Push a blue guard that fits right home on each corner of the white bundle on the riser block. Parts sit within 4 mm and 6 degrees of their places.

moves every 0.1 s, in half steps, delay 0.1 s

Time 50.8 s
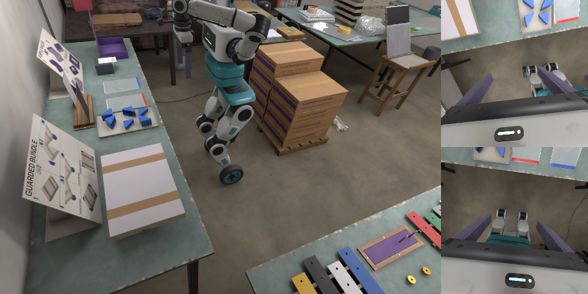C545 R459652590500600500465500594128e432597659 L471638507500600500465500594128e544585498

hold
B500500502
B500500508
B500500515
B500500523
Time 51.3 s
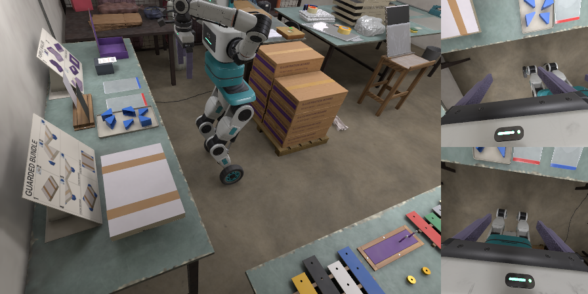C545 R459652589500600500463500593128e432597658 L472638507500600500463500593128e545585498

B500500530
L502500500 B500500537
B500500544
R502500498 L502500498 B500500550
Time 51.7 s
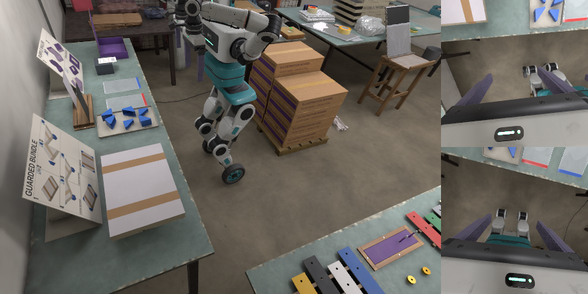C545 R463652582500600500454500589128e428597649 L484638501500600500454500589128e556585500

B500500555
B500500561
B500500566
B500500570
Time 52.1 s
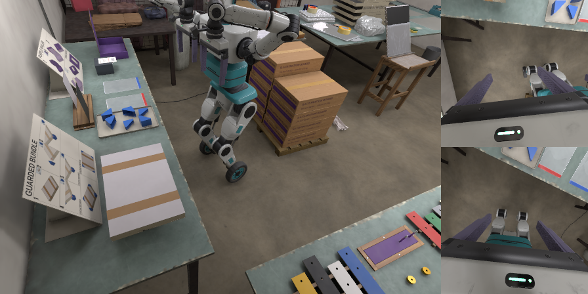C545 R470652570500600500439500579128e424597631 L506638494500600500439500579128e576585506

B500500573
B500500576
B500500578
B500500580
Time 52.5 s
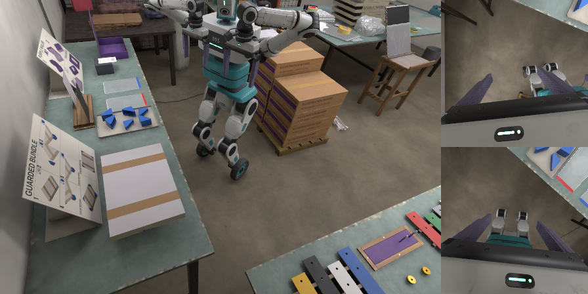C545 R482652557500600500422500563128e424597606 L534638492500600500422500563128e600586519

L502500502 B500500581
B500500581
B500500580
B500500579
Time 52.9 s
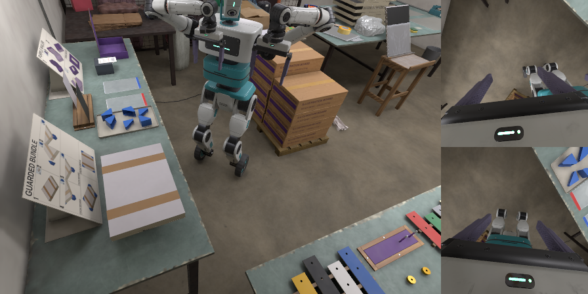C545 R499652547500600500409500542128e430597580 L566638497499600500409500541128e622586539

B500500577
B500500574
B500500571
B500500567
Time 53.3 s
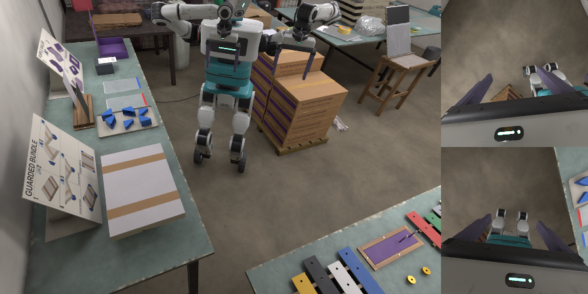C545 R516652541500600500402500519128e441597557 L593638509500600500402500519128e638586564

B500500562
L498500498 B500500557
B500500552
B500500546
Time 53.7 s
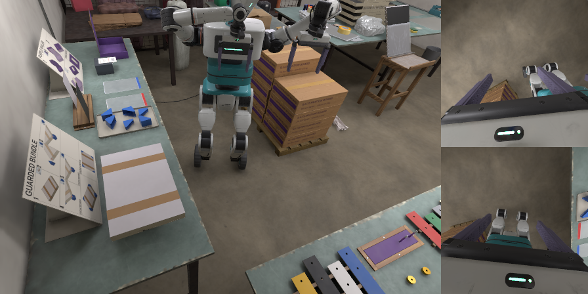C545 R531652540500600500400500500128e455597541 L612638522500600500400500500128e646586586

B500500539
B500500532
B500500525
R498500500 B500500518
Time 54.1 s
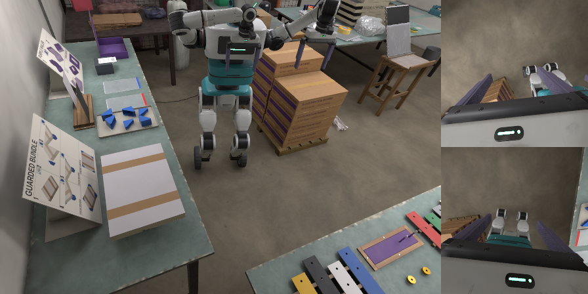C545 R539652541500600500401500488128e465597532 L622638532500600500401500488128e649585600

L498500498 B500500510
hold
B505500500
B512500500
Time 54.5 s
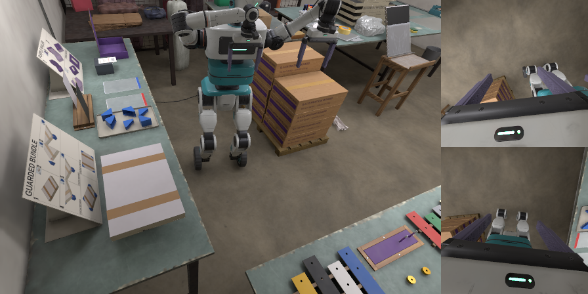C545 R541652541500600500401500486128e468597529 L624638535500600500401500486128e649585604

B519500500
B525500500
R500500498 B532500500
B538500500
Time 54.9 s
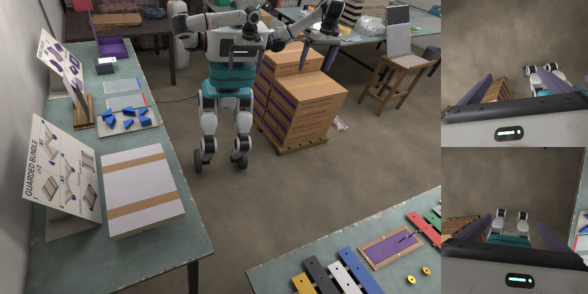C545 R542652532500600500401500486128e469597522 L625638525500600500401500486128e650585597

B544500500
B549500500
B554500501
B558500501
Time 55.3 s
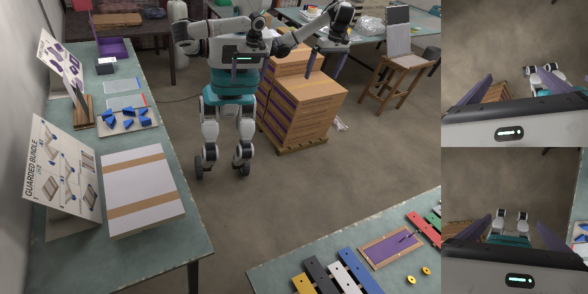C545 R545652511500600500401500486128e472597503 L628638505500600500401500486128e653585578

B562500500
B565500500
B567500500
B568500500
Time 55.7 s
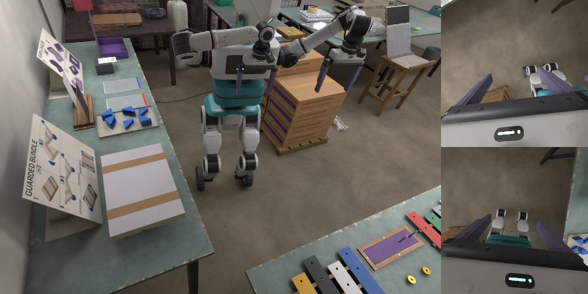C545 R550652483500600500401500486128e476597475 L633638477500600500401500485128e657585550

B569500500
B570500500
B570500500
B568500500
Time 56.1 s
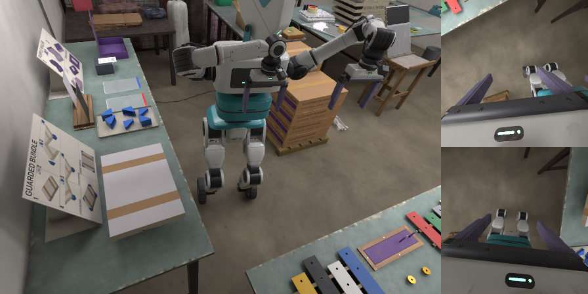C545 R554652452500600500401500486128e480597444 L637638446500600500401500485128e661585520

B566500500
B564500500
B560500500
B556500500
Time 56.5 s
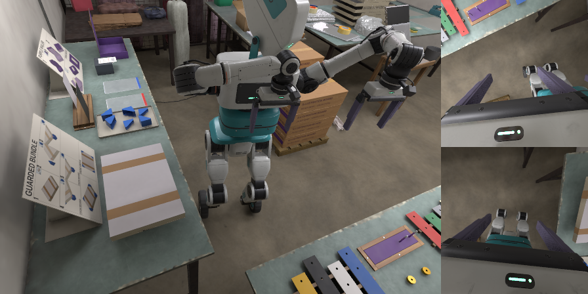C545 R558652423500600500401500486128e484597415 L641639417500600500401500485128e666585490

L500498502 B552500500
B547500500
B541500500
B535500500
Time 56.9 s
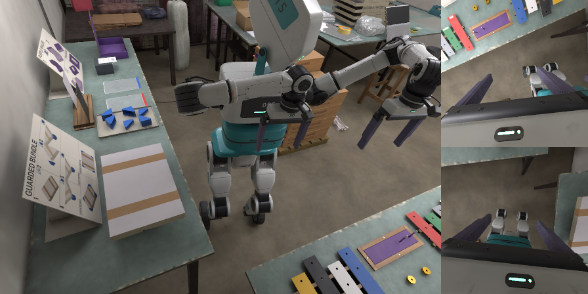C545 R562652400500600500401500486128e488597391 L645638394500600500401500485128e669585466

B529500500
B523500500
B516500500
B509500500
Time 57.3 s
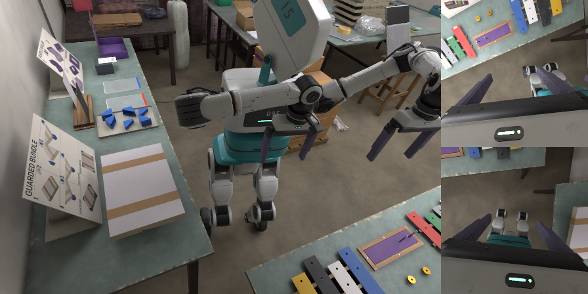C545 R563652388500600500401500486128e490597378 L646638382500600500401500485128e671585453

B503500499
B500500493
B499500482
B500500471
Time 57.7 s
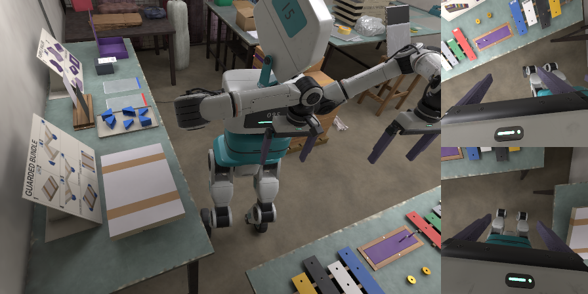C545 R562652387500600500401500487128e489597376 L645638380500600500401500487128e671585450

R498500498 L498500498 B500500461
B501500452
R498500500 L498500498 B501500444
B500500437
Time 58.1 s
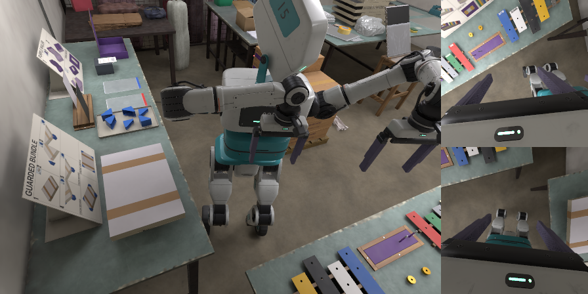C545 R552652386500600500400500500128e480597384 L634638368500600500400500500128e669585436

B500500431
B500500427
B500500424
B500500423
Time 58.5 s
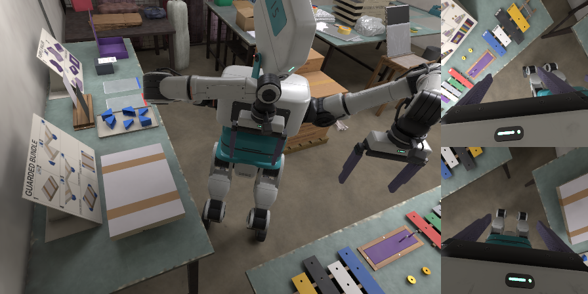C545 R535652388500600500402500522128e465597401 L611638353500600500402500522128e660585412

B500500424
B500500425
B500500428
B500500433
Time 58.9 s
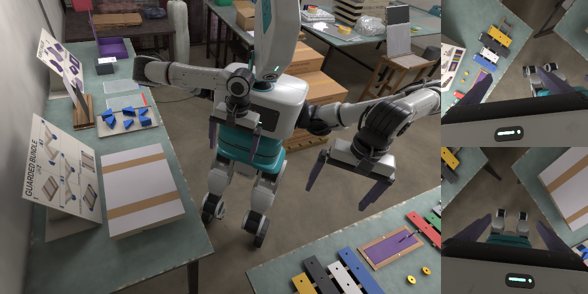C545 R518652395500600500410500545128e453597424 L583638342500600500410500544128e645585388

B500500440
B500500447
B500500454
B500500463
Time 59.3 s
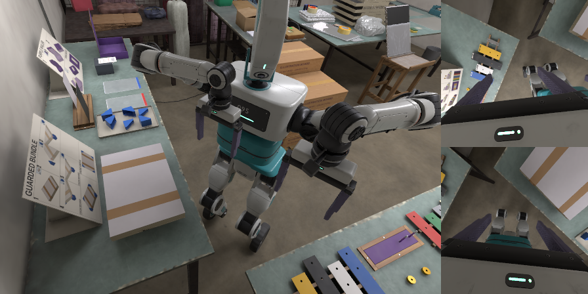C545 R507652402500600500420500560128e447597444 L561638339500600500420500560128e629585372

L502500500 B500500474
B500500485
L504500500
R502500500
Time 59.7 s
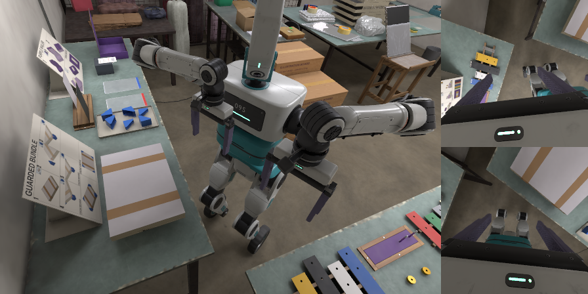C545 R502652405500600500424500566128e446597453 L552638338500600500424500565128e621585365

hold
hold
hold
R468500498500506500460
R434500497500510500500
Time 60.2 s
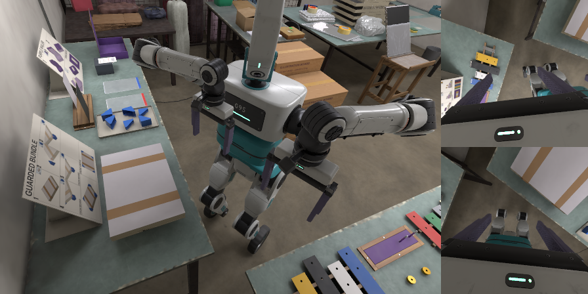C545 R503652405500600500424500565128e446597453 L553638338500600500424500565128e622585365

R410500496500514500500
R398500499500516500500
R394500501500518500500
R394500505500518502500e469516550
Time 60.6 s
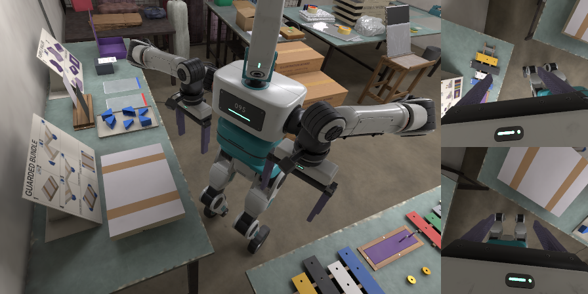C545 R484652405501600500431501573099e438601462 L553638338500600500424500565128e622585365

R394500507500518502500e473512550
R395500511500518502500e480504552
R397502517500516502500e486498555
R397500521500516502500e485506551
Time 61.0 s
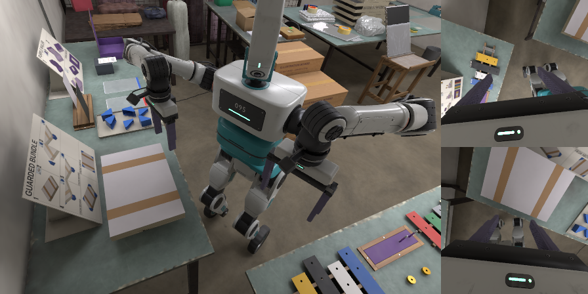C545 R460652407501600500442500582088e431604473 L553638338500600500424500565128e622585365

R397498525500518502500e485514543
R398502527500518500500e487516539
R400504533500516500500
R402504539500516502500
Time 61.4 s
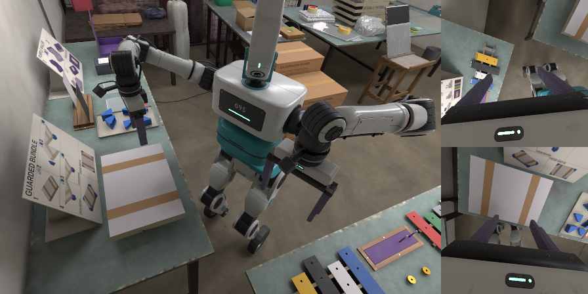C545 R437652412501600500453501589088e428607484 L553638338500600500424500565128e622585365

R405504545500518502500e497500542
R407504549500518502500e499498542
R411504552500518502500e497506538
R414508558500518502500
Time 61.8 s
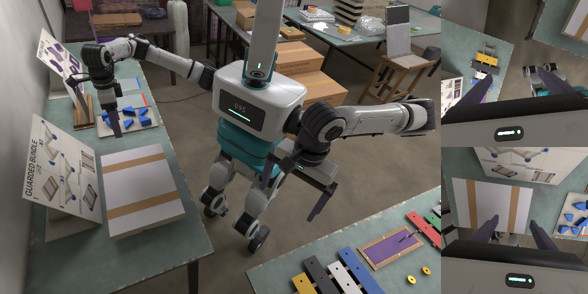C545 R416653422501600500466501594088e427609493 L553638338500600500424500565128e621585365

R416508564500516502500
R421510570500516502500
R427512575500518502500
R431514579502518500500
